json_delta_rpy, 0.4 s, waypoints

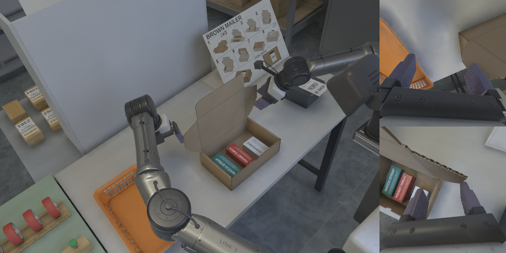R 608 -159 949, 52 36 -78, 57 -83 0, 62. L 662 226 960, -11 -23 -97, -42 -87 26, 94. Base. Camera 16 497 1743, 60 -34 -72, -60 -79 -12

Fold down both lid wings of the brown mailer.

{"right": {"position": {"x": -35.7, "y": 16.5, "z": -1.9}, "rotation": {"roll": 1.1, "pitch": -1.8, "yaw": -1.0}, "grip": 0.25}, "left": {"position": {"x": -41.4, "y": -15.9, "z": -1.8}, "rotation": {"roll": 0.1, "pitch": -0.1, "yaw": 0.1}}, "base": {"forward": 0.1, "left": 0.1, "turn_left": 0.0}}
